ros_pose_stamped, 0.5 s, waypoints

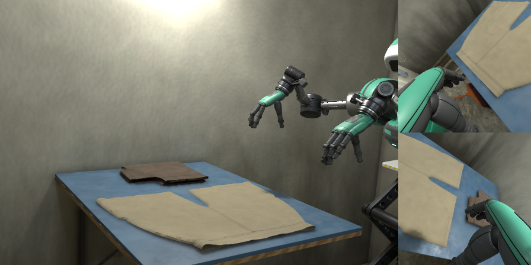R 536 -236 1052, 0 0 -100, 100 0 0, 96, tips 15 -12 123, 21 106 124, 4 106 125, -13 107 122, -28 104 102. L 522 217 1020, 0 0 -100, -100 0 0, 96, tips 15 12 123, 21 -106 124, 4 -106 125, -12 -107 122, -28 -104 102. Base. Camera 1297 1261 1270, -30 -94 -15, -95 30 5
right_pose: {position: {x: 0.5355, y: -0.2359, z: 1.0519}, orientation: {x: 0.707, y: 0.707, z: 0.000, w: 0.000}}
right_gripper: {position: 0.0960}
right_thumb: {thumb_x: 0.0149, thumb_y: -0.0120, thumb_z: 0.1231}
right_index: {index_x: 0.0211, index_y: 0.1056, index_z: 0.1243}
right_middle: {middle_x: 0.0039, middle_y: 0.1063, middle_z: 0.1253}
right_ring: {ring_x: -0.0126, ring_y: 0.1067, ring_z: 0.1216}
right_little: {little_x: -0.0282, little_y: 0.1043, little_z: 0.1022}
left_pose: {position: {x: 0.5216, y: 0.2173, z: 1.0200}, orientation: {x: 0.707, y: -0.707, z: 0.001, w: 0.000}}
left_gripper: {position: 0.0960}
left_thumb: {thumb_x: 0.0151, thumb_y: 0.0120, thumb_z: 0.1231}
left_index: {index_x: 0.0211, index_y: -0.1057, index_z: 0.1242}
left_middle: {middle_x: 0.0040, middle_y: -0.1062, middle_z: 0.1253}
left_ring: {ring_x: -0.0125, ring_y: -0.1069, ring_z: 0.1215}
left_little: {little_x: -0.0281, little_y: -0.1044, little_z: 0.1022}
base: {forward: 0.0000, left: 0.0000, turn_left: 0.000}

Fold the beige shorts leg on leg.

right_pose: {position: {x: 0.5367, y: -0.2363, z: 1.0510}, orientation: {x: 0.707, y: 0.707, z: 0.000, w: 0.000}}
left_pose: {position: {x: 0.5227, y: 0.2168, z: 1.0194}, orientation: {x: 0.707, y: -0.707, z: 0.000, w: 0.000}}
base: {forward: 0.0805, left: -0.1112, turn_left: 0.156}
